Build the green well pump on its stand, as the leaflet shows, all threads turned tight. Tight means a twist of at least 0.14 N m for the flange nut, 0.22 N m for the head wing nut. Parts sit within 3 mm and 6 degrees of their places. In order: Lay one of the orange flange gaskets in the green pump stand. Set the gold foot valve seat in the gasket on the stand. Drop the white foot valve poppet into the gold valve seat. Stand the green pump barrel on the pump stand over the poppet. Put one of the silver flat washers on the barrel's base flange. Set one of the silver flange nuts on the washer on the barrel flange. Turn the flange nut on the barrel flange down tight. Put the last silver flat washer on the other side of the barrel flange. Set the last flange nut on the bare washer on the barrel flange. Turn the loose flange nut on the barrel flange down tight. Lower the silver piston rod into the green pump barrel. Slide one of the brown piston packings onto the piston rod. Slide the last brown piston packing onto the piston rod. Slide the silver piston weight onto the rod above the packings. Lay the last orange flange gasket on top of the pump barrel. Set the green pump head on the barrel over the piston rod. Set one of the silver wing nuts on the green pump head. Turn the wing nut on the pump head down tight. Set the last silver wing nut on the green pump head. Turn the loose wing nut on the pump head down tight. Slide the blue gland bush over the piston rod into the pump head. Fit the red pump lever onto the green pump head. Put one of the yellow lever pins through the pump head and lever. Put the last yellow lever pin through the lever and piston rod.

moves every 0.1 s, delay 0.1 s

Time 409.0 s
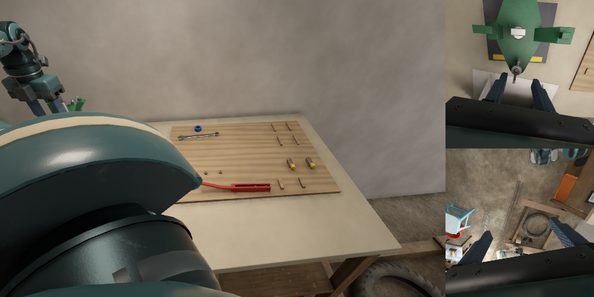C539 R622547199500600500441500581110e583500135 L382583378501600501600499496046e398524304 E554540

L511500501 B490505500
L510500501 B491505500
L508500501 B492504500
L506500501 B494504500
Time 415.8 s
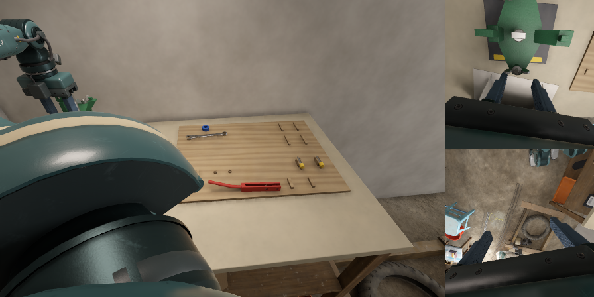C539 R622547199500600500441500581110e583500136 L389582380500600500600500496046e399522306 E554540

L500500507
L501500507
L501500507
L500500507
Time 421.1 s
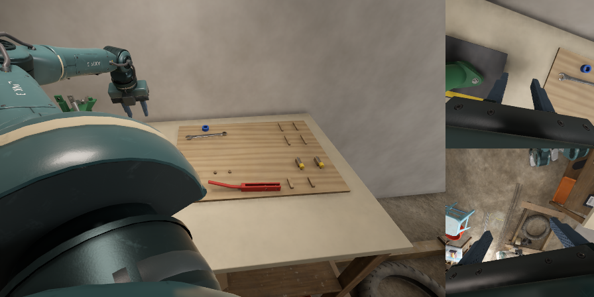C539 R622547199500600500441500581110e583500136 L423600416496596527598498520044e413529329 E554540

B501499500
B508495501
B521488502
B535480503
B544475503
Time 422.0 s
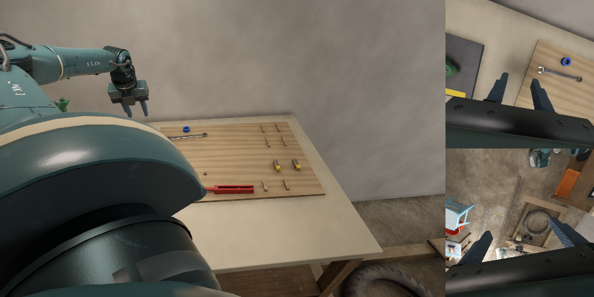C539 R622547199500600500441500581110e584500136 L423600416496596527598499519044e413529329 E554540

hold
L498501500500500500500
hold
hold
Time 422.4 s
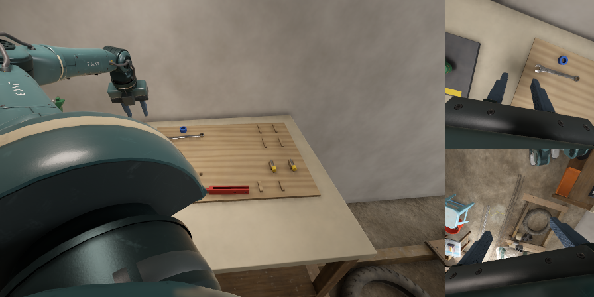C539 R623547199501600500441500581110e584500136 L423600416496596527598499519044e413529329 E554540

L501499500
hold
hold
hold
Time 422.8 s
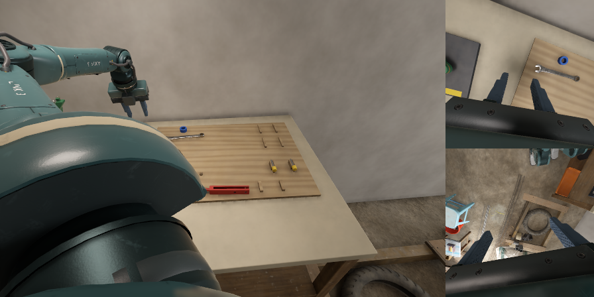C539 R622547199500600500441500581110e583500136 L423600416496596527598499519044e413529329 E554540

L509506507502498501500
L518513514504496501500
L529521522506494501500
L535525528507492502500
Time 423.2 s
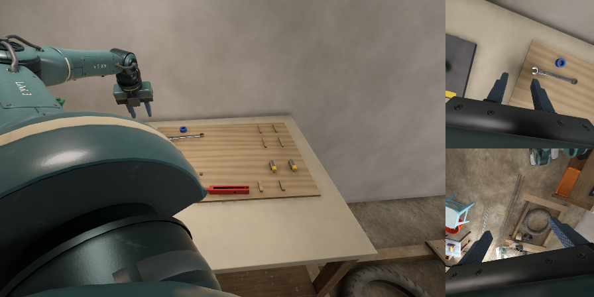C539 R622547199500600500441500581110e583500136 L428604420494595530597499523044e417532334 E554540

L541529532509491503500
L543530533509490503500
L540528531509491503500
L535525527508492503500
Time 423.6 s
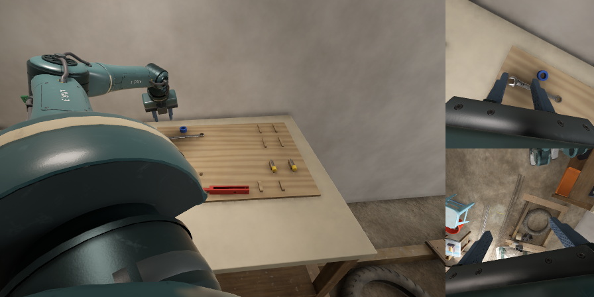C539 R622547199500600500441500581110e583500135 L445616433486591539593499536044e432544345 E554540

L527519521506494503500
L519513515504495502500
L509506508503497501500
hold
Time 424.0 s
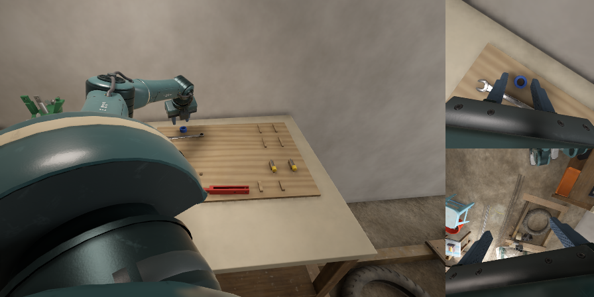C539 R622547199500600500441500581110e583500135 L455623441479587544590499544044e444552349 E554540

hold
hold
L500510500
L499520500
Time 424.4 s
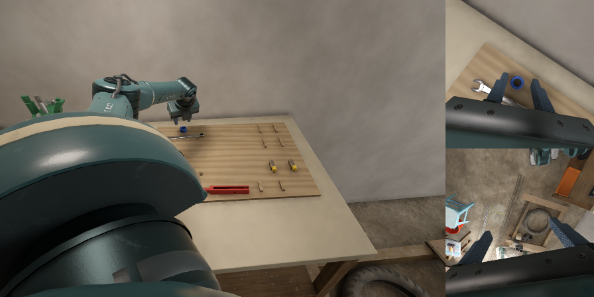C539 R622547199500600500441500581110e583500136 L455624441479587545590499544044e444552349 E554540

L500523500
L500518500
L501511500
hold
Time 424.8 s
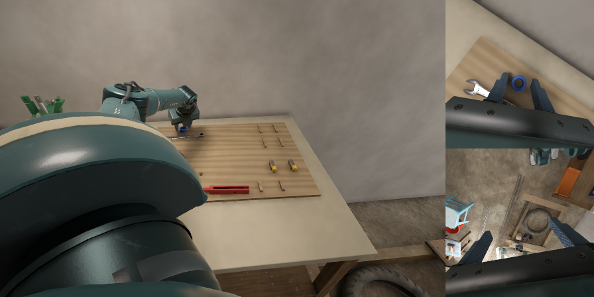C539 R622547199500600500441500581110e583500135 L455632441479587545590499544044e448556350 E554540

L500500500
L499500500500500500481
hold
L500500500
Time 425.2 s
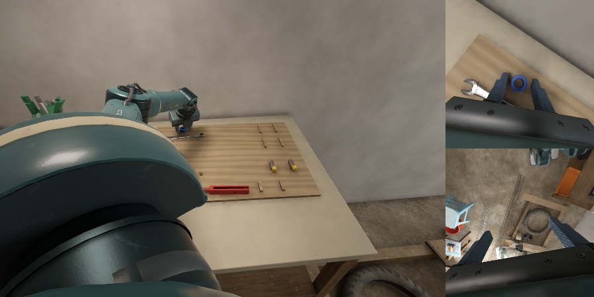C539 R622547199500600500441500581110e583500136 L455633441479587545590499544038e448556350 E554540

hold
hold
hold
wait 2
L500487500
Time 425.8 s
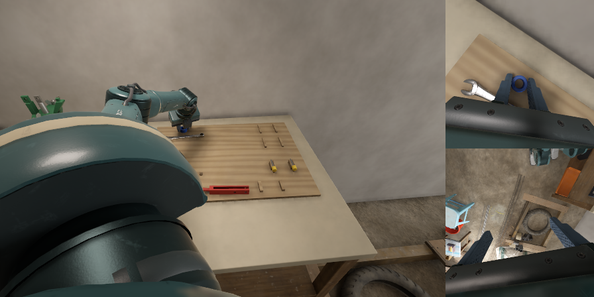C539 R622547199500600500441500581110e583500136 L455633441479587545590499544029e448556350 E554540

L497474498
L481466492500495500500
L465465484500491500500
L454464480500488500500
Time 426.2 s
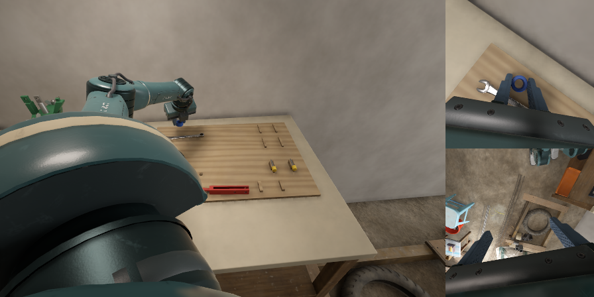C539 R622547199500600500441500581110e583500136 L448620438476587544587499550029e437548347 E554540

L450463478499487500500
L448462477499487500500
L449461477499487500500
L449461477500486500500e471479477
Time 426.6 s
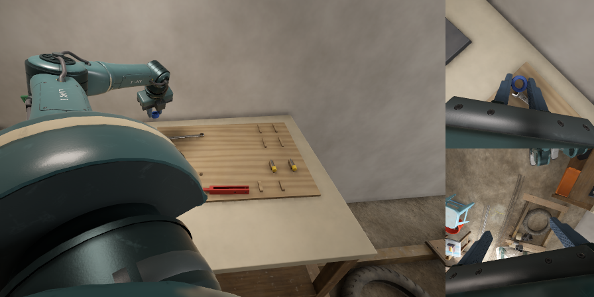C539 R622547199500600500441500581110e583500136 L427604429468587538576499565029e422536339 E554540

L449461477500486500500
L449462477500487500500
L449461477499487500500
L449461477499487500500
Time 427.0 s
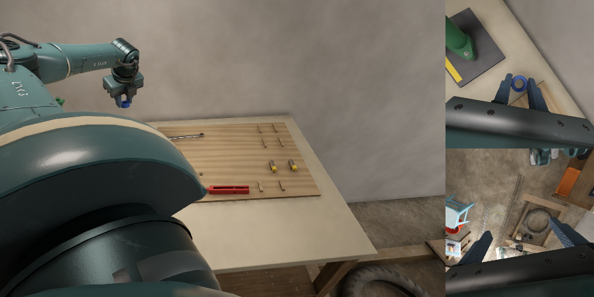C539 R622547199500600500441500581110e583500136 L406588419462587531562499578029e412528329 E554540

L448461477500486500500
L449462477500486500500e488491482
L449463477500487501500
L447468476500486501500
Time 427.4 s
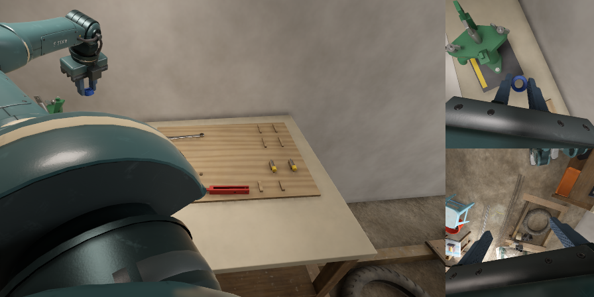C539 R622547199500600500441500581110e583500136 L384572409457587523546499589029e407523321 E554540

L444473475500485500500
L447483476500486500500
L453493478500488500500
L469505486500492501500
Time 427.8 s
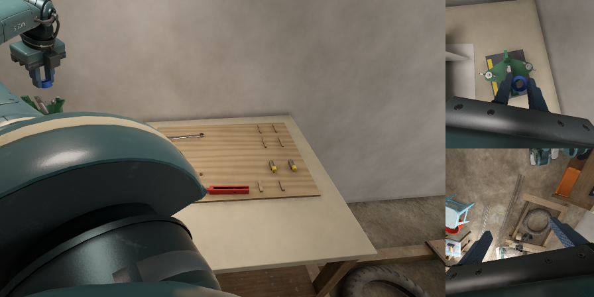C539 R622547199500600500441500581110e583500136 L362564399453587514527499596029e406521318 E554540

L486514494500496501500
L497512499
L500505500500499500500
hold
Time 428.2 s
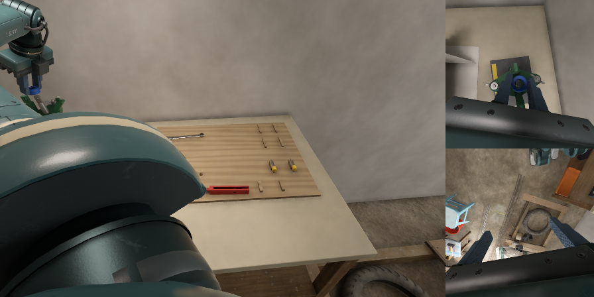C539 R622547199500600500441500581110e583500135 L359568397452587512523499597029e406522318 E554540

L500500500
L500501501
L500503501
L500505501
L500506500
